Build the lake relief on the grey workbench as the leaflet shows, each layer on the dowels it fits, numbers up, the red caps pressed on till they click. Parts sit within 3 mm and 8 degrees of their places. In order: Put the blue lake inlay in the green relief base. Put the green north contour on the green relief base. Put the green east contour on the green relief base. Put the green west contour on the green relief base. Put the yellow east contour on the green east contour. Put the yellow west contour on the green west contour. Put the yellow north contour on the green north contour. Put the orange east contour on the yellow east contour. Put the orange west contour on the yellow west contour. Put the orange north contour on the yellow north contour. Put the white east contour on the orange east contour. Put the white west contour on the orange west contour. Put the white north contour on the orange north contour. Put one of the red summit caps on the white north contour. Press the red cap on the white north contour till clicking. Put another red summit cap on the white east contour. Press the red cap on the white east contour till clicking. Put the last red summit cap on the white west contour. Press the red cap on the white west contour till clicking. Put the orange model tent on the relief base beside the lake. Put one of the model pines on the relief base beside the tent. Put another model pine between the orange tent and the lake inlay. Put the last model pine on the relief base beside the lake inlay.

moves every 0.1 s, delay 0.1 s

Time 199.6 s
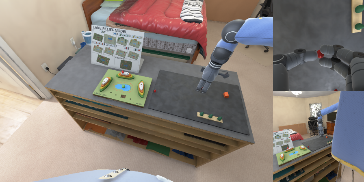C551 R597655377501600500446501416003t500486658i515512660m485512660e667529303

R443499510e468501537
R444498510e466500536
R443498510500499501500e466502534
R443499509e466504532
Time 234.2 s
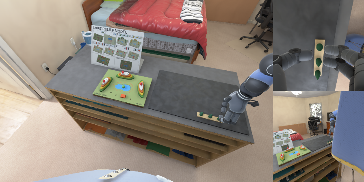C551 R621665335500600500468500405023t500476658i515522660m485522660e688534264

R499513500e501514501
R499521500e502523501
R499524499e501522502
R499519499
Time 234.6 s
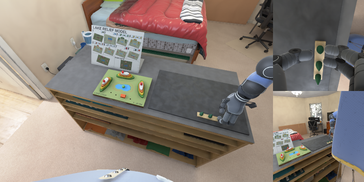C551 R621670335500600500468500405023t500476658i515522660m485522660e688538265

R499511499
R498504499
hold
hold
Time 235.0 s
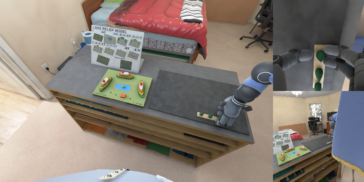C551 R621676335500600500468500405023t500476658i515522660m485522660e687542266

hold
Rt500505500i500495500m500495500
hold
Ri500495500m500495500
Rt500503500i500495500m500495500
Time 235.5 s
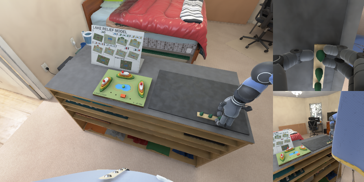C551 R621676335500600500468500405016t500480658i515519660m485519660e688542266

Rt500503500i500496500m500496500
Rt500503500
Rt500500499i500499499m500500499
Rt500501498i500498498m500498498
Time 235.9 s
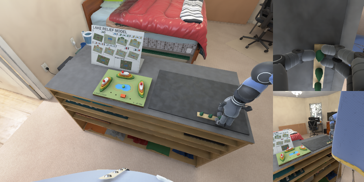C551 R621676335500600500468500405010t500482659i515515661m485515660e688542266

hold
Rt500503499i500497499m500497499
Rm500498500
hold
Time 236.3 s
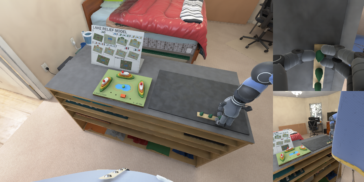C551 R621676335500600500468500405010t500482658i515514659m485514659e688542266

hold
R499491499
R497482500
R489469502500501500500
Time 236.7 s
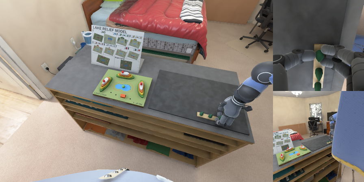C551 R621675335500600500468500405009t500483658i515514660m485514660e688541266

R478462504499502500500
R463465509499502500500e488481527
R451475513499503500500e481482542
R445485515500503499500e476488551
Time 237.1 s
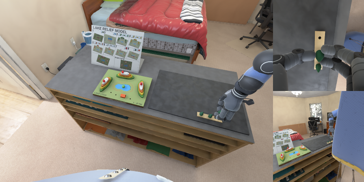C551 R612662338500600500466500406009t500483658i515514660m485514660e685535271

R443492515500503500500e473493552
R443497514500503500500e472496551
R444498513e467498551
R443498514500502501500e465499549
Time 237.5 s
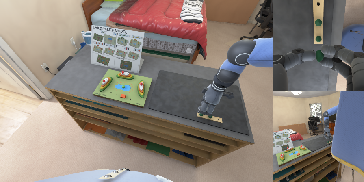C551 R592658343501600500462500407009t500483658i515514660m485514660e674531294

R443499514500503501500e465500546
R443499514500503501500e461502545
R443498515500503500500e459502544
R443498515500503501500e459502540
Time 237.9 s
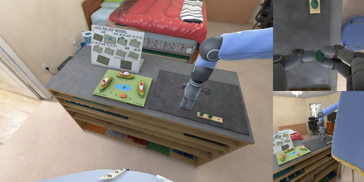C551 R566658350501600500458500409009t500483658i515514660m485514660e657529316

R443499514500503501500
R444499514
R444499514501502500500
R444499514501503500500e454504531
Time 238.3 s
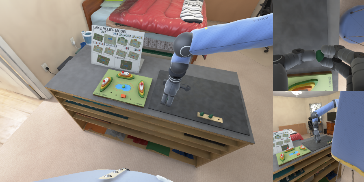C551 R543658357500600499455500411009t500483658i515514660m485514660e637530333

R443499514500503501500e453503528
R443499514500503501500e451504526
R443500515501503500500
R444503515501503500500
